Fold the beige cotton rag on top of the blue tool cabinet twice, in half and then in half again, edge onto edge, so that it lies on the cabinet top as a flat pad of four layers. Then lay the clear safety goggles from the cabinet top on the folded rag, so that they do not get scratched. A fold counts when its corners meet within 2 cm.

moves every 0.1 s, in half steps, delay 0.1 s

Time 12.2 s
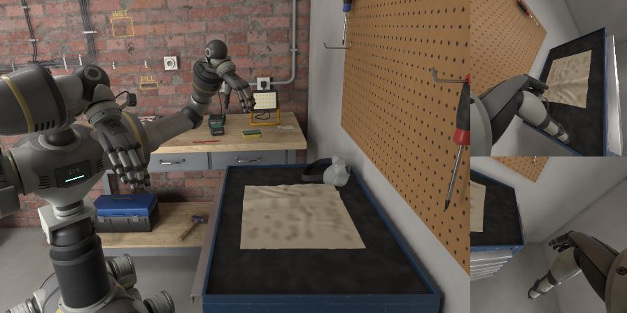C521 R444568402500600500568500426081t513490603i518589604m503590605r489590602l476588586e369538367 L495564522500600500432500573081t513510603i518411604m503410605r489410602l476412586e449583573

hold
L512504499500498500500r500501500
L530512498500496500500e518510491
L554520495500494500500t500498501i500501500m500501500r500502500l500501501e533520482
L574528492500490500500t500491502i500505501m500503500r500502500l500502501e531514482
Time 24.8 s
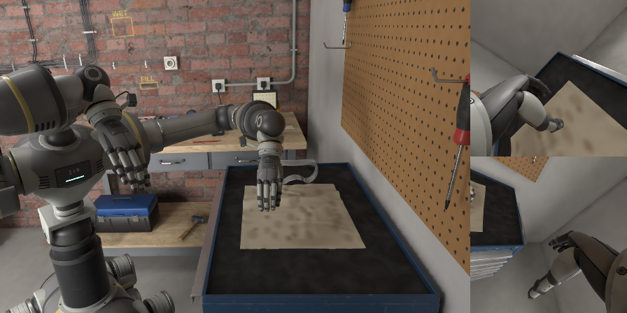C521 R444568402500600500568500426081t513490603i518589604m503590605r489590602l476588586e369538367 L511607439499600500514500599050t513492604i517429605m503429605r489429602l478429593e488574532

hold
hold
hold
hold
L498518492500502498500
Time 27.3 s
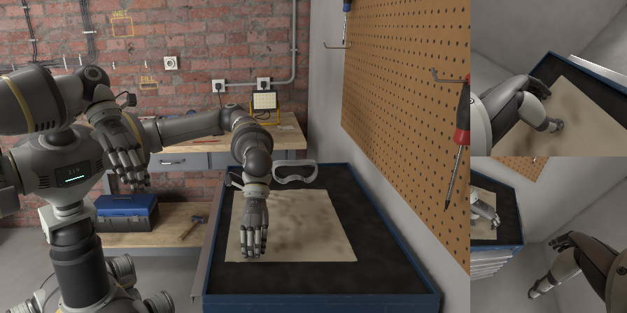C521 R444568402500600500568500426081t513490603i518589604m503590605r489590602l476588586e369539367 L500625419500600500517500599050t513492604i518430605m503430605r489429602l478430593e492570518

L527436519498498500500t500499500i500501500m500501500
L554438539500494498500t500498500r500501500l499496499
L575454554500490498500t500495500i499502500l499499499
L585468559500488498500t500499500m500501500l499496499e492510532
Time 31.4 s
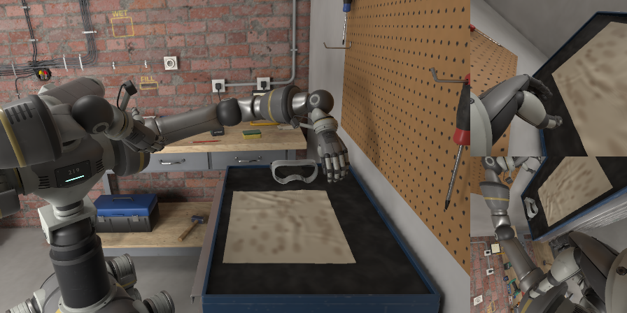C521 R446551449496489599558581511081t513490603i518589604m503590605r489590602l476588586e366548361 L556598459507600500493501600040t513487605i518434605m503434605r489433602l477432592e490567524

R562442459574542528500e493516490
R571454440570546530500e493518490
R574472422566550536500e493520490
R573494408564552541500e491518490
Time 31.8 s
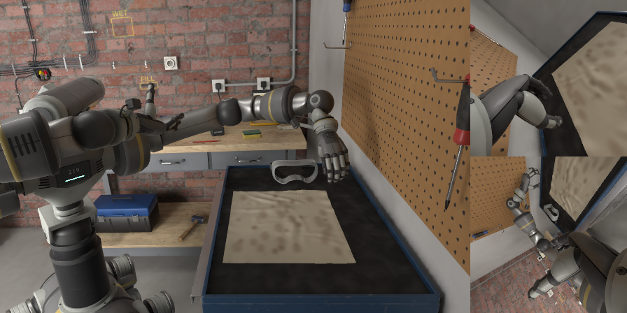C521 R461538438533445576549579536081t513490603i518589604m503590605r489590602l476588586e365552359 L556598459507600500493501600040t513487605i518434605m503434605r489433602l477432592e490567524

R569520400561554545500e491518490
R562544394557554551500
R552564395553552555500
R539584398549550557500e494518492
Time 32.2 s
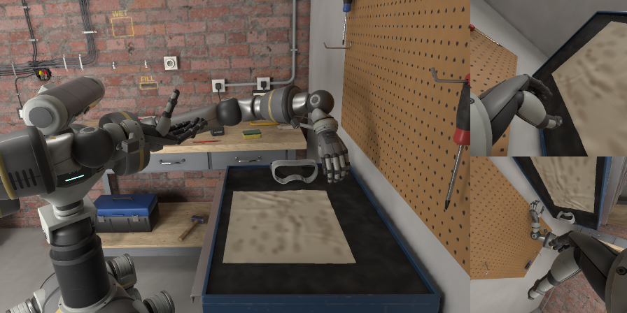C521 R476544415575441528539575553081t513490603i518589604m503590605r489590602l476588586e363555357 L556598459507600500493501600040t513487605i518434605m503434605r489433602l477432592e490567524

R523600407545548562500e493522490 L500500500
R508618417544544566500e493520490
R490624432542540566500e494514494
R475622449540536568500e496512496
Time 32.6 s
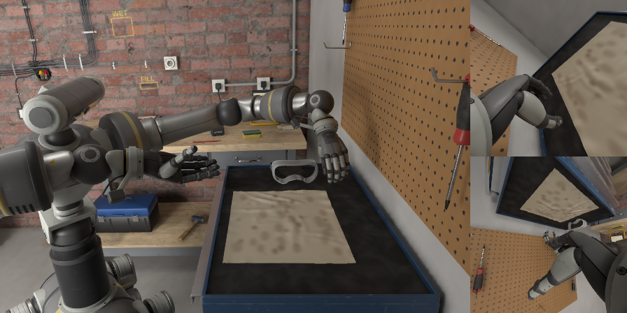C521 R481568394596479484526570566081t513490603i518589604m503590605r489590602l476588586e362559355 L556599459507600500493501600040t513487605i518434605m503434605r489433602l477432592e490567524

R476608471540532568500e514510501
R504584500544530564500e549506513
R534552532547528558500e580500528
R543528556545526552500e590498539
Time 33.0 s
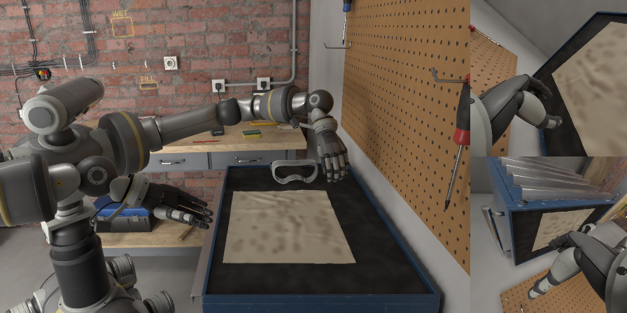C521 R479590389587533464513556582081t513490603i518589604m503590605r489590602l476588586e371561358 L556598459507600500493501600040t513487605i518434605m503434605r489433602l477432592e490567524

R534518568543524548500
R524514575541520546500
R516514577538516544500
R510508580534514542500
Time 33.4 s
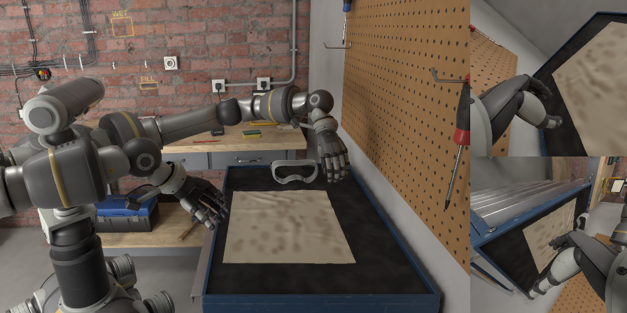C521 R484595402566568466512535593081t513490603i518589604m503590605r489590602l476588586e384561365 L556598459507600500493501600040t513487605i518434605m503434605r489433602l477432592e490567524

R504502578530512540500
R500498574528508537500
R496498568526504535500
R493496562522504531500
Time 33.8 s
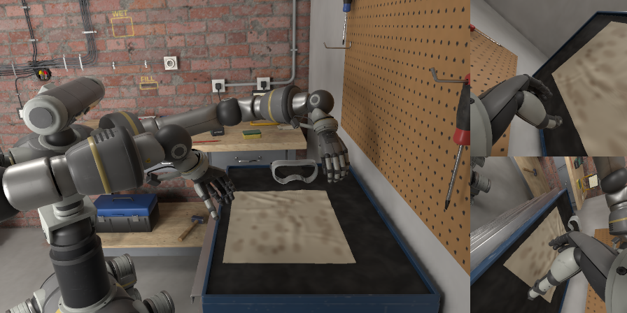C521 R485597421536592483512514598081t513490603i518589604m503590605r489590602l476588586e399563377 L556598459507600500493501600040t513487605i518434605m503434605r489433602l477432592e490567524

R493494554517502527500
R494492546515502521500
R494494536513502517500
R496496528509500514500
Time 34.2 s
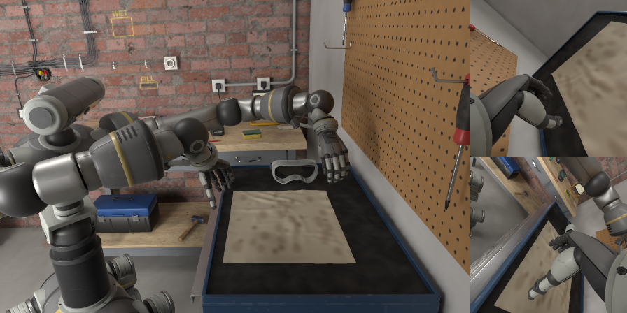C521 R483596433518598495512503599081t513490603i518589604m503590605r489590602l476588586e404564383 L556598459507600500493501600040t513487605i518434605m503434605r489433602l477432592e490567524

R497498518507500510500
R499498510
hold
hold
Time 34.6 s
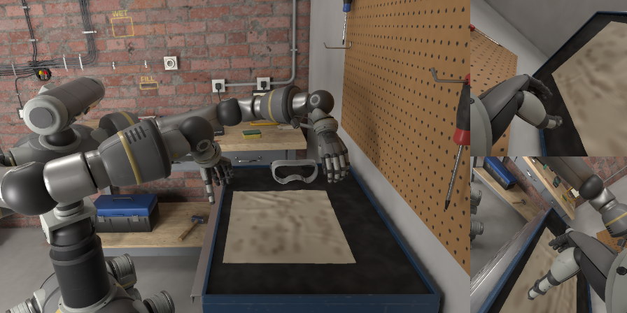C521 R482595436512599498512500599081t513490603i518589604m503590605r489590602l476588586e406565384 L556598459507600500493501600040t513487605i518434605m503434605r489433602l477432592e490567524

hold
R500506498500498500500e506526498 L502506500
R502522498502498502500e526596495 L504524496502500500500e504508498
R506540496e542652498 L504544496504500502500e508518502
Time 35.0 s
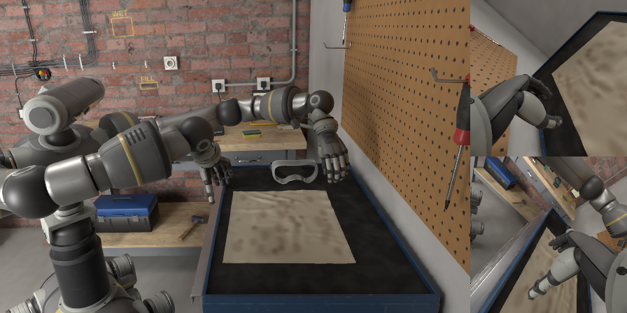C521 R481596436513599498511500599081t513490603i518589604m503590605r489590602l476588586e406566384 L556599459507600500493501600040t513487605i518434605m503434605r489433602l477432592e490567524

R506544494e546654504 L504546496502500502500e508526508
R500524498e539616514 L500522502498500500500e503520514
R492498506496500496500e525568525 L492492506496500496500e497502514
R492488508e511526521 L492484506
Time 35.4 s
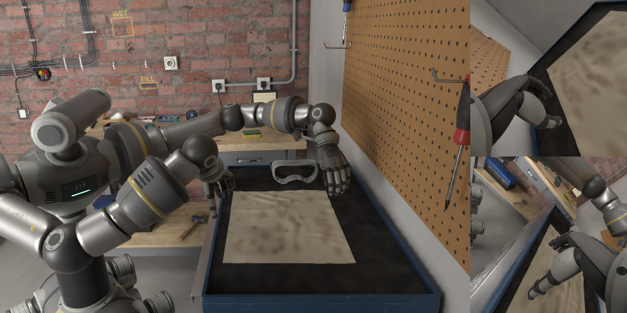C521 R482603436512599499512500599081t513490603i518589604m503590605r489590602l476588586e416599386 L557606459507600500493500600040t513487605i518434605m503434605r489433602l477432592e491572526

hold
hold
hold
R507506510t500501500i500499500m500499500r500499500l500499501e502492500 L502504496500502502500
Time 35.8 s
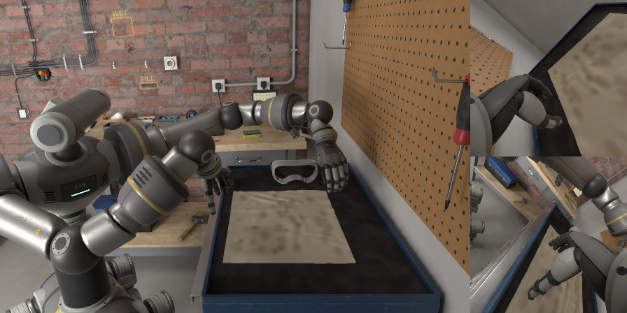C521 R482602436512599499512500599081t513490603i518589604m503590605r489590602l476588586e416600387 L556606459508600500493500600040t513487605i518434605m503434605r489433602l477432592e491571526

R509510524t500504501i500496501m500495500r500495500l500497502e502484500 L502506494
R513514527t500504501i500495501e504482502 L503510490500504502500
R513516525t500506501i500494501m500495500r500495500l500497502e504482502 L503512490500504502500
R513514525t500507500i500494500m500495500r500495500l500497502e504480504 L503510490500504504500
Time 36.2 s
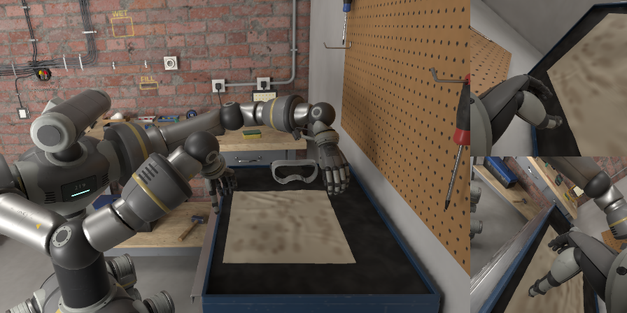C521 R484605441512599498511500599078t513494604i518584605m503585605r490585602l476585588e417596388 L557607457506600500496500600040t513487605i518434605m503434605r489433602l477432592e492571524

R513514527t500506500i500495500m500495500r500495500l500496502e504478506 L504508492
R513514527t500505500i500496500m500495500r500495500l500496502e504478508 L503508490500502502500
R513514525502498500500t500506500i500495500m500495500r500495500l500496502e507480510 L503510490500504502500
R511514525t500506500i500495500m500495500r500495500l501496502e507480512 L501510490500504502500
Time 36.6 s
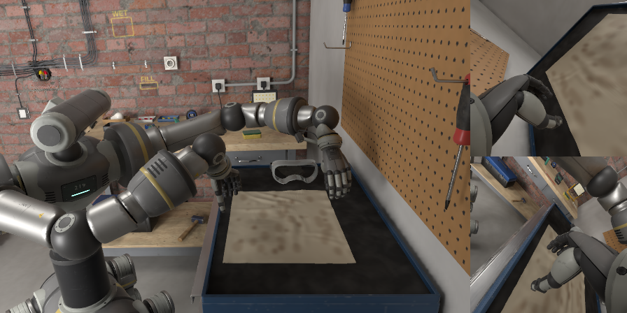C521 R487607446513599498511500599066t513500604i518578605m503579605r490579602l476580590e418592389 L557609456504600500497500600040t513487605i518434605m503434605r489433602l477432592e493571521

R513516525t500505500i500496500m500495500r500495500l501496502e507480514 L501510490500504502500
R513514525t500505500i500495500m500495500r500495500l500496501e509478516 L503510490500504502500
R513514525t500505500i500495500m500495500r500495500l500495501e509480516 L504510492
R511514525500498500500t500505500i500495500m500495500r500495500l500496500e509480518 L503510490500502502500
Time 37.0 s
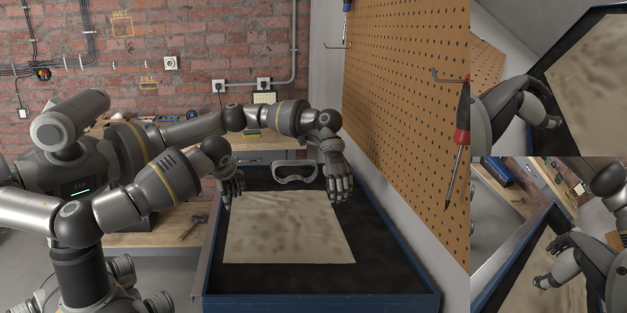C521 R490611452512599499511500599052t513508604i518571605m503573605r490572602l477572592e419587393 L558611453503600500500500600040t513487605i518434605m503434605r489433602l477432592e494571517

R511512523t500504500i500495500m500495500r500495500l500498499e509482518 L502508492500502504500
R507506516t500504500i500496500m500495500r500495500e505488512 L500504494500502502500
Rt500505500m500499500l499499499
Rt501517497i500491499m500496499l499499499
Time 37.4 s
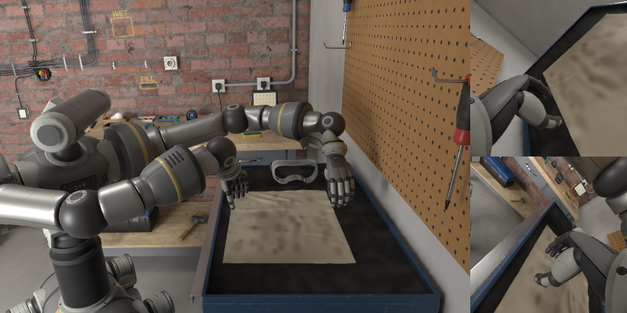C521 R491613456512599499510500600043t513512604i517566605m504567605r490567602l478569592e421584395 L558612452501600500501500600040t513487605i518434605m503434605r489433602l477432592e495571515

Rt499500500i500499500m500499500
R500504500500500502500t500497500i500501500m500498500l500499500 L500504500500502500500
R500520500502498506500e502502502 L500522502500504502500
R500536502502496508500e502504504 L500536502498506502500
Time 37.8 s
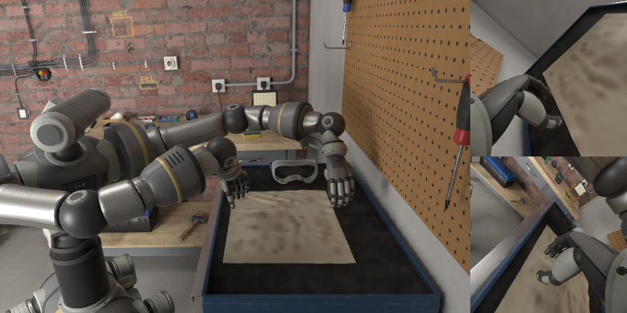C521 R491614456511599500509499600038t513515604i518565605m504566605r490566602l477568592e421585395 L558614452501600500503500600040t513487605i518434605m503434605r489433602l477432592e495572515

R500538500502498508500e502506504 L500540502498506502500
R500532502e500506502 L500532502
R498526502e500504500 L498526502
R498526500e500504498 L498524500
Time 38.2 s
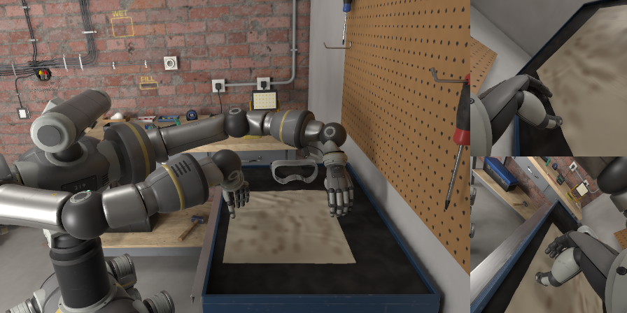C521 R491621456507600501508498600039t513514604i518565605m504565605r490566602l477568592e421586396 L558621453500600499506501600040t513487605i518434605m503434605r489433602l477432592e495575515

R500526498e500506498 L500526500
R500524500e500510498 L500524500
R500514500 L500516500
hold
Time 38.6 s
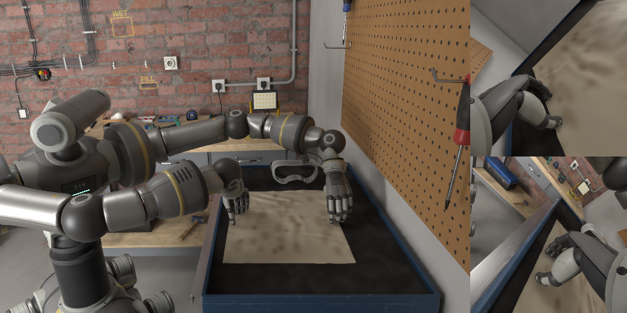C521 R491625456507600501508498600039t513513604i517565605m504565605r490566602l477568592e421587395 L558625453500600499506501600040t512487605i518434605m503434605r489433602l477432592e495576515

hold
Rt500502500i500499500m500499500r500498500l500499500 Lt501498500i500502500m500502500r500502500
Rt500505500i500498500r500495500l500495500 Lt501495500m500501500r500505500l500503500
Rt501513498i500493499m500497499r500494500l500494500 Lt501486498i500507499m500504499r500507500l500506500
Rt502521496i500489499m500495499 Lt502478495i500511498m500506499l500506500
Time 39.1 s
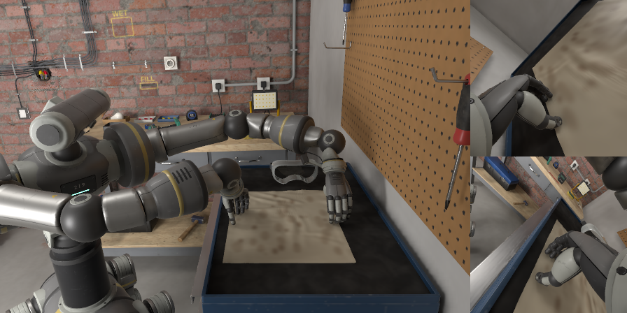C521 R491625456507600501508498600037t512515604i517565605m504565605r490563602l477565592e421587395 L558625452500600499506501600038t512487605i518436605m504436605r489436602l477434592e496576515

Rt502521495i500488498m500494499r500496500l500496500 L502506500t502476494i500512498m500507499r500505500l500506500
Rt501515496i500490498m500494499r500496500l500496500 Lt502483495i500510498m500507499r500505500l500505500
R502504498500500500500t501510497i500492498m500493499r500494500l500494500 Lt501490497i500508498m500506499r500506500l500506500
Ri500494499m500494499r500495500l500495500 Li500506499m500506500r500506500l500506500
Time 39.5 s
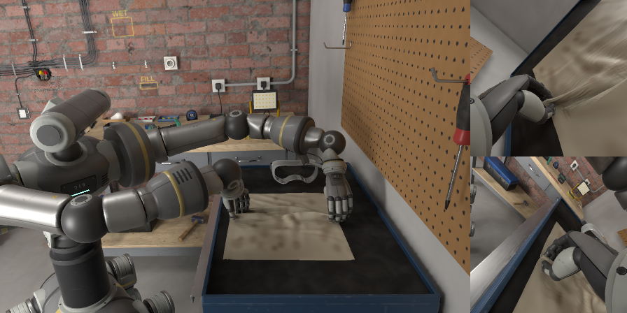C521 R491626456507600501508498600005t514537599i517552603m504557604r490557602l477559592e421587395 L558626452500600499506501600002t514462599i518449603m504445603r489444602l477442592e496576515

R500502500502500500500t500505499i500494500m500495500r500495500l500495500 Lt500495499i499506499r500505500l500505500
Rt500505498i500494499m500496500r500496500l500496500 L500502500498500502500m500504500l500504499
R500502498t500507498i500494499m500496500r500496500l500496500 Lt501493497i499507498m500504499r500504500l500504500
R500504498502500500500i500493498m500496500r500497500l500496500 Lt501492497i500508498
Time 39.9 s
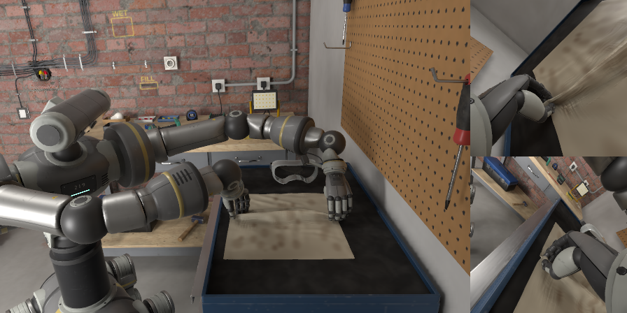C521 R491625456507600503508497600000t514538600i517550604m504551603r490551602l476553592e421588395 L558626452499600498506502600000t514462600i517450604m504450603r489449602l477448592e496577515

Rt501508497r500497500 L502502500m500503500r500503500l500503500
Rt501509496i500491497m500496499r500497500l500497500 Li500509498
Lt501491496m500503499r500502500l500502500
Rt500510496 Lt501490496i500510497m500504499r500502500l500502500
Rr500499500 Lr500502500
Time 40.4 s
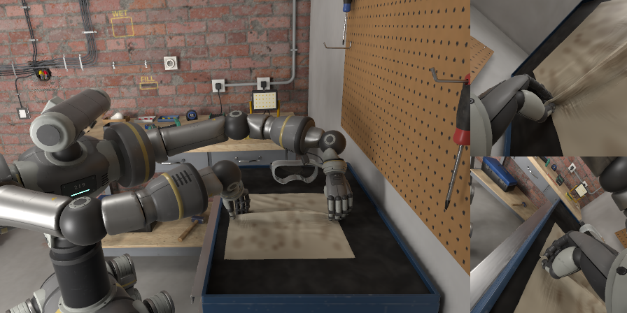C521 R491625456508600504508495600000t515538601i518550604m503549604r490548602l476549592e420588395 L558626452499600498505502600000t514462601i517451605m503451604r489453602l477451592e496577515

Ri499490497l501499500 Li499510496l500502500
Rt500510496m500496499r500499500 Lt501489495i499511496m500504499r500502500
hold
R502504500t501511495r500499500l500499500 Ll500501500
Rt501512495i500489497m500496499r500498500l500499500 Lt501488495
hold
Ri500489496l500499500
Rt501513494i500488496m501495498r500499500l500498500 Li499512496l500501500
Rt501514494r500499500 Lr500501500
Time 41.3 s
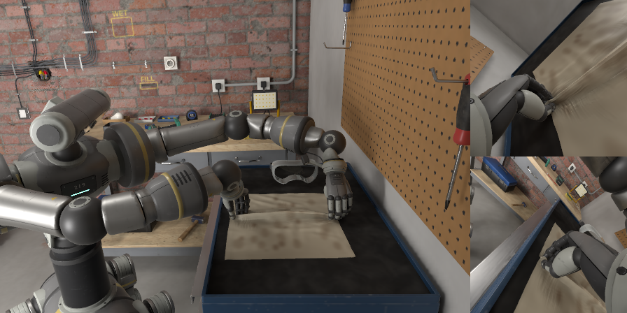C521 R491625456508600504508495600000t515537602i518549605m503548605r490545602l477547592e420588395 L558625452499600498505502600000t514462601i517450605m503453604r489456602l477454592e496577515

Lm501504499
R500506500502498500500t499509497i499491497m500497499r500501500l500501500
Rt498499501i499497499m499500500r500504500l500505500 Lt502487494
Rt498490502i499503500m499504500r500507500l499508500 Li500513495m500504498
R502506500498500502500t498491502i500501500m500502500r500505500l500505500
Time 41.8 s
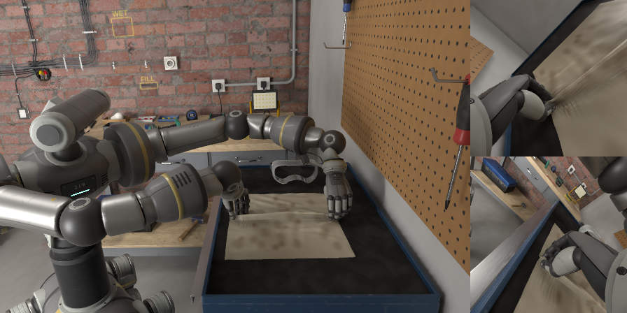C521 R491625456508600505508494600000t514536603i518549605m503548605r490546602l477548592e420589394 L558625452499600498506502600000t513462601i517451605m504454605r489457602l477455592e496577515

R502506500496500502500t498488501i500506500m500505500r500506500l500506500
R502506500496500500500t499491502i500504501m500502501r500502500l501502500
Rt499488501i500508500m500505500r500505500l500505500
R502506498498500500500m500502500r500503500l500502500
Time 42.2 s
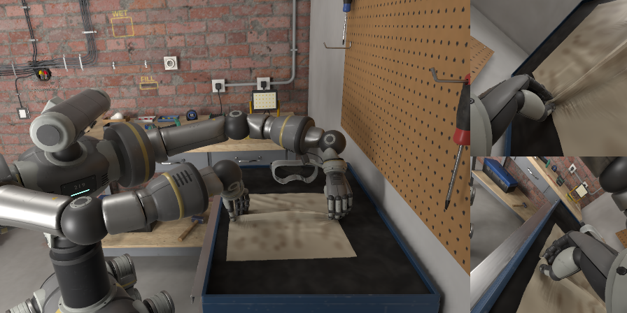C521 R491625456507600504508496600012t512528604i518552605m503552605r490552602l477554592e421588395 L558625452499600498505502600000t514462601i518451605m503454604r489457602l477455592e496577515

Rt500487501i500509500m500505500r500506500l500505500
R502506498498500500500m500502500r500502500l500502500
Rt500487500i500508500m500505500r500505500l500505500
R502506498498500500500t501489500i500502500m500503500r500503500
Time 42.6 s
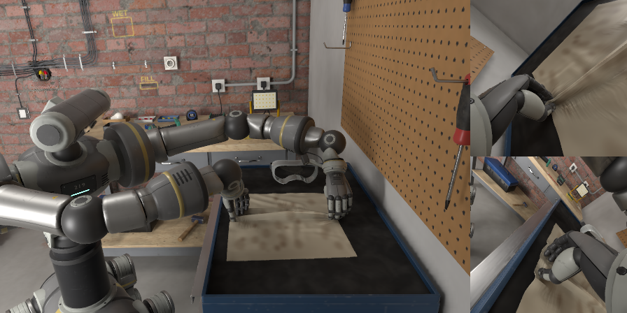C521 R491625456507600503508497600026t512520604i518561605m503556605r490557602l477558592e421588395 L558625452499600498505502600000t514462601i518451605m503454604r489457602l477455592e496577515

Rt501487500i500502500m500506500r500506500l500506500
Rt502486500i500503500m500508500r500507500l500508500
Ri500505500
Ri500505501m500504500
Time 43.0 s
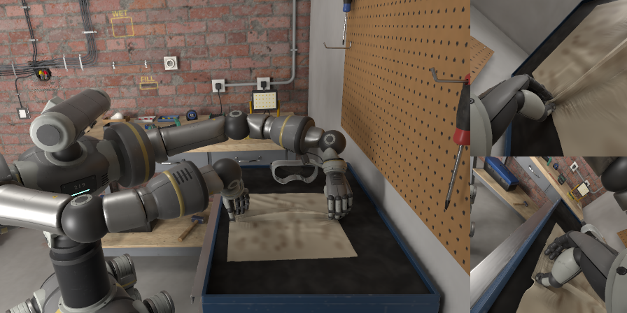C521 R491625456507600502508498600039t512511604i518563605m503562605r490563602l477565592e421588396 L558625452499600498505502600000t514462601i518451605m503454604r489457602l477455592e496577515

Rt501497500i500501500m500499500l500500499
Rt501511500i500495500m500497500r500496500l500495500
Rt501521498i500491498m500494499r500494500l500493500
Rt502527496i500488498m500494499
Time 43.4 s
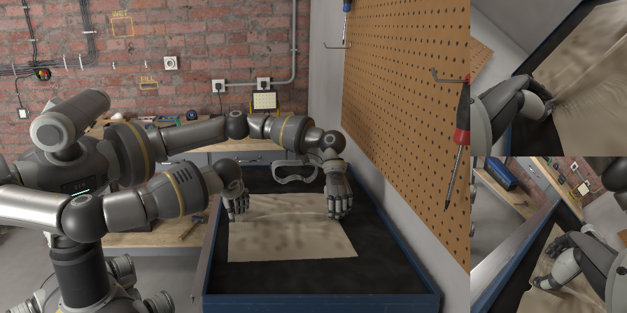C521 R491625456507600502508498600038t512512604i518562605m503563605r490563602l477564592e421587396 L558625452499600498505502600000t514462601i518451605m503454604r489457602l477455592e496577515

Ri500490499m500494499r500495500l500495500
Rt501508499m500495500r500494500l500494500
Rt499498501m500496500r500493500l500493500 Ll500501500
Rt499495503i500499501m500497501r500493500l500494500
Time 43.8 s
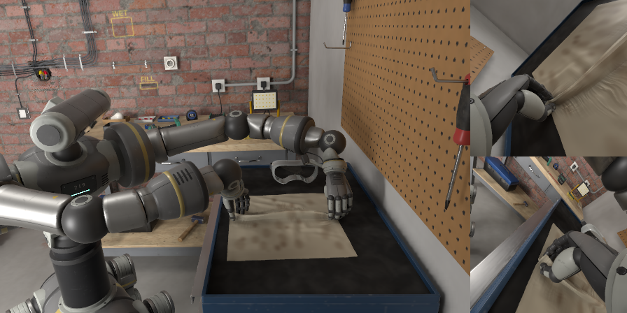C521 R491625456507600502508497600012t514530601i517553604m503557604r490557602l476558592e421588395 L558625452499600498505502600000t514462601i518451605m503454604r489457602l477455592e496577515

Rt499495502i500500501r500495500l500495500
Rt499496502m500498501r500496500
Rm500498500r500496500l501497500
R500500498
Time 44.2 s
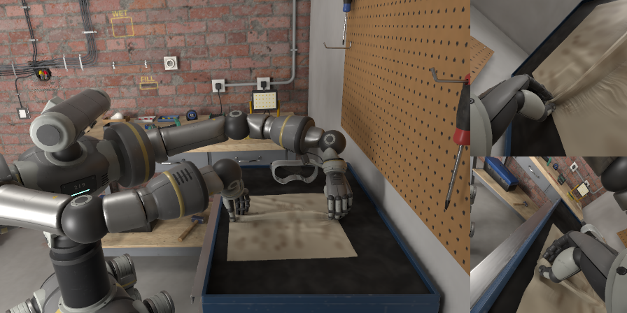C521 R491625456507600502508497600015t513526603i517552604m503554605r490551603l476552592e421588395 L558625452499600498505502600000t514462601i518451605m503454604r489457602l477456592e496577515

R500482498t500495501i500503501m500502500r500503500l500503500
R502464496t500491501i500509501m500508500r500512500l500509500
R501458484498498502500t500490500i500511500m500511500r500515500l499513500e498464500
R504464464t500492500i500509500l500512500e496460494
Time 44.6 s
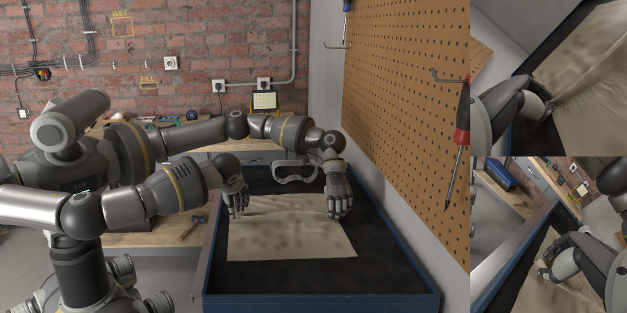C521 R491620456507600502507498600025t513520604i517558605m503558605r490556603l477557592e421586395 L558625452499600498505502600000t514462601i518451605m503454604r489457602l477456592e496577515

R506480434500494504500r500507499e493478488
R507496413500490506500
R511502401500490506500
R511504401498490506500
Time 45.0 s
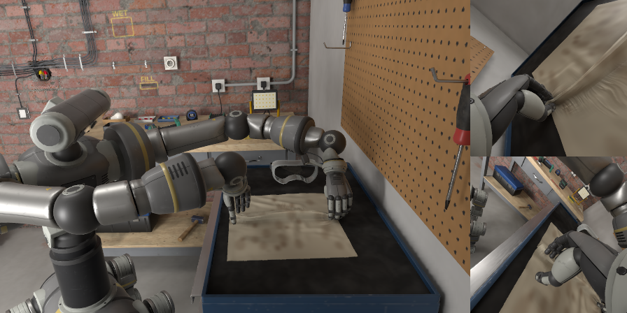C521 R492617438504600502502498600038t513514604i517564605m503565605r490565602l477566592e419582393 L558625452499600498505502600000t514462601i518451605m503454604r489457602l477456592e496577515

R507510415498490506500
R507518438498492504500
R506526460
R503530476
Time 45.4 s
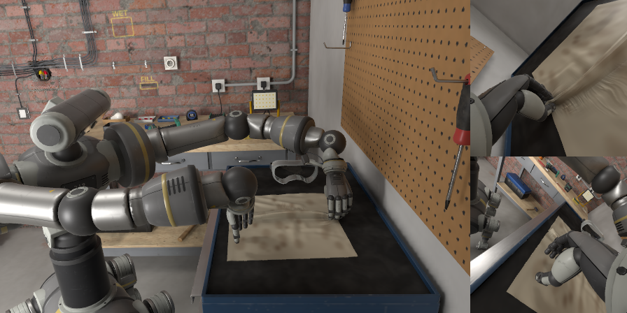C521 R493620424501600501496499600038t513514604i517564605m503565605r490565602l477566592e421584395 L558625452499600498505502600000t514462601i518451605m503454604r489457602l477456592e496577515

R501532488
R504532494
R509520485500506498500
R515506475500512496500
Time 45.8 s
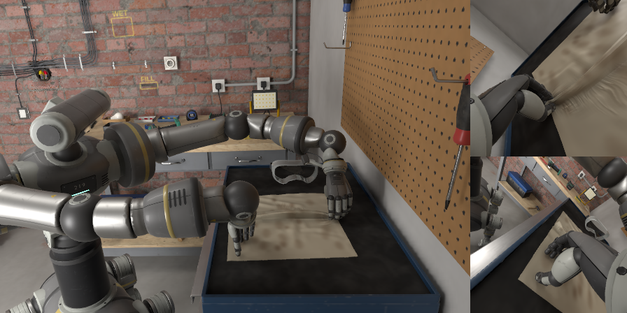C521 R494625421501600501498499600038t513514604i518564605m503565605r490565602l477566592e421587395 L558625453499600498505502600000t514462601i518451605m503454604r489457602l477456592e496577515

R516504467500514496500
R518504467502514496500
R518504469502514496500
R517500473500512496500
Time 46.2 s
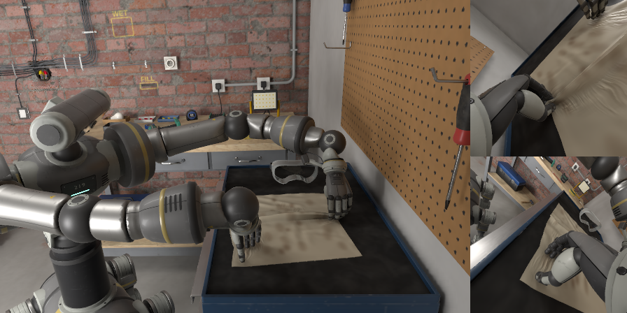C521 R498625415504600501508498600037t513515604i518565605m503565605r490565602l477566592e420587394 L558625453499600498505502600000t514462601i518451605m503454604r489457602l477456592e496577515

R511480483
R504458502498500498500t500498501l500501500e500468502
R492446534498494500500t500499500e493464490
R483454561498490500500i500501500m500501500e491472488
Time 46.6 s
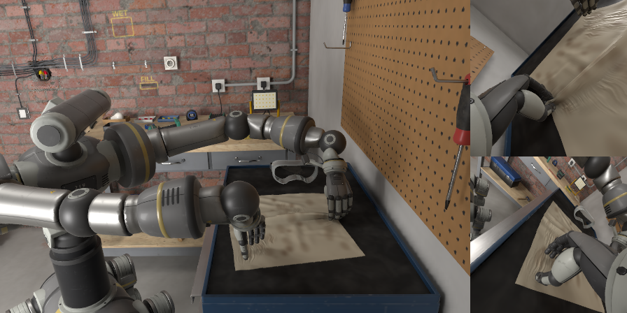C521 R499619414506600500509500600039t513513605i518564605m503565605r490565602l477567592e421584395 L558625452499600498506502600000t514462601i518451605m503454604r489457602l477456592e496577515

R480474583500488500500
R477492593500486500500
R477502593500484502500
R480502583500486502500
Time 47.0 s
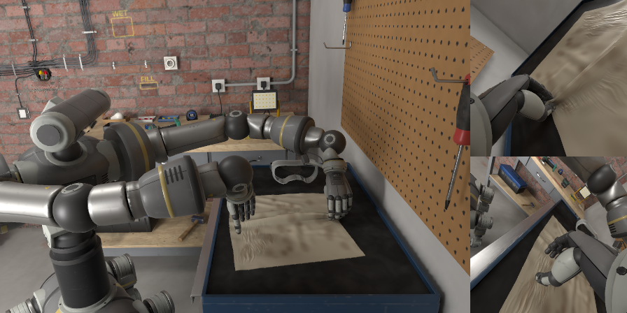C521 R493615434505600500498500600039t513513604i518565605m503566605r490565602l477567592e420580394 L558625452499600498505502600000t514462601i518451605m503454604r489457602l477456592e496577515

R484502567500490500500e505496512
R489500547500492500500e502494508
R495500522e502496506
hold
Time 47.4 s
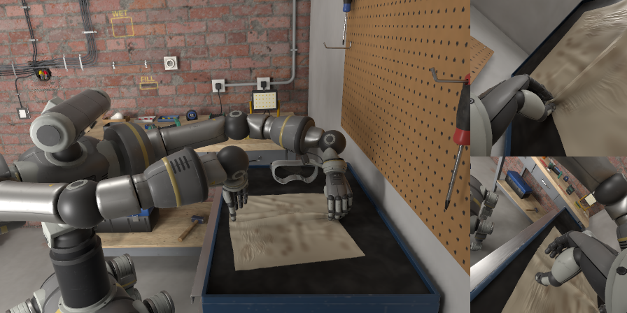C521 R491615444505600500492501600039t513513604i518565605m503566605r490565602l477567592e421580396 L558625452499600498505502600000t514462601i518451605m503454604r489457602l477456592e496577515

hold
R500504500502500500500
R502518504504502498500
R504534508506504498500
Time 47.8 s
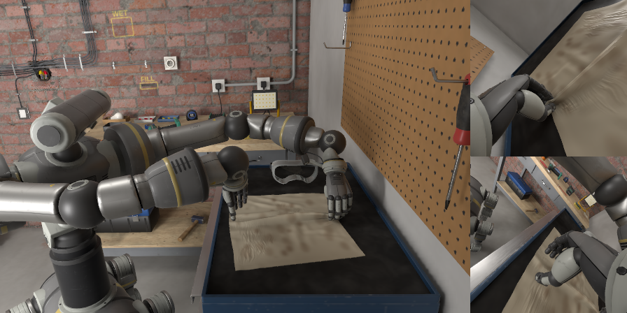C521 R491616445506600501493499600039t513513604i518565605m503566605r490565602l477567592e421581396 L558625452499600498505502600000t514462601i518451605m503454604r489457602l477456592e496577515

R502538508506504498500
R502534506
R502532502
R502530502
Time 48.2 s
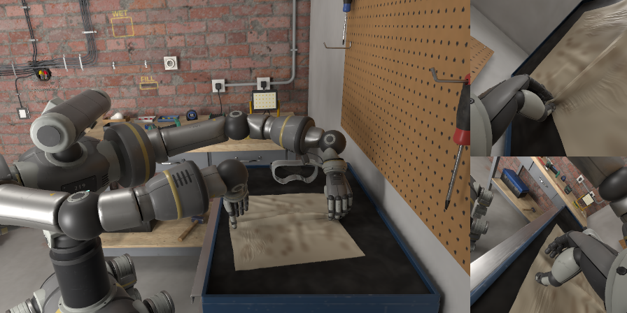C521 R491623446507600503495497600039t513513604i518565605m503566605r490565602l477567592e421586394 L558625452499600498506502600000t514462601i518451605m503454604r489457602l477456592e496577515

R500520500
hold
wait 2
Rr500498500l500498500
Rt501509500i500495500m500498500r500495500l500495500
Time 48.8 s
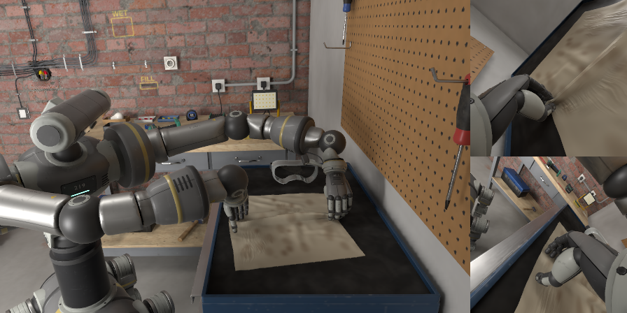C521 R491625446507600503495497600039t512513604i517565605m503566605r490565602l477567592e420587394 L558625452499600498505502600000t514462601i518451605m503454604r489457602l477456592e496577515

Rt502517497i500491498m500496499
Rt502523495i500488498m500494499r500496500l500496500
Rt502520495i500489498m500493499r500496500l500496500
R502502500502500500500t501513496i500492499m500493499r500495500l500495500
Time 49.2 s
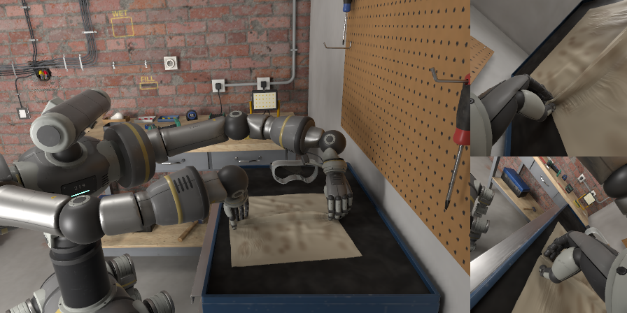C521 R491626447507600503495497600015t513531601i517556604m503561604r490560602l477562592e420587394 L558625452499600498505502600000t514462601i518451605m503454604r489457602l477456592e496577515

R502502498t501508498i500493499m500493499r500494500l500494500
R502502498502500500500i500494499m500494499r500494500l500494500
R502502498502500502500t500504499i500494499r500495500
R502502498502500502500t501506498i500493498m500496500r500496500l501496500
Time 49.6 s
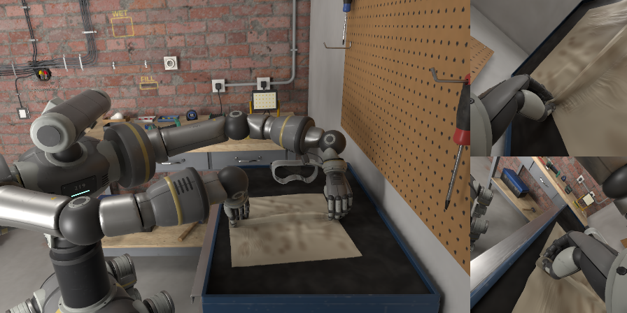C521 R491626446507600505495495600000t514538600i518550603m503552603r490553602l476554592e420588394 L558625452499600498506502600000t514462601i518451605m503454604r489457602l477456592e496577515

R500502500502500500500r500497500l501497500
R500502500502500500500t501507497i499493498m500497500r500497500l500497500
R500502500502500500500t500508497i499492498m500497500r500497500l500497500
R502502500502500500500i499491498
